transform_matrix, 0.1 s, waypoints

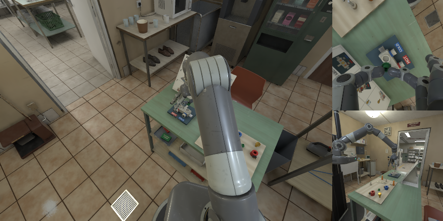R 675 196 153, 1 -5 -100, -45 89 -5, 6, tips 0 -19 158, 30 99 175, 0 10 160, -30 103 174. Base. Camera 13 176 877, 61 16 -78, 25 -97 0
matrix: -0.894 -0.449 0.013 0.675 -0.449 0.892 -0.047 0.196 0.010 -0.048 -0.999 0.153; gripper: 0.006; thumb: 0.000 -0.019 0.158; index: 0.030 0.099 0.175; middle: 0.000 0.010 0.160; ring: -0.030 0.103 0.174
base: 0.000 0.000 0.000

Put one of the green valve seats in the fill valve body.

matrix: -0.897 -0.442 0.018 0.692 -0.442 0.896 -0.047 0.218 0.005 -0.050 -0.999 0.148; gripper: 0.000; thumb: 0.000 -0.014 0.155; index: 0.030 0.098 0.175; middle: 0.000 0.002 0.156; ring: -0.030 0.108 0.170
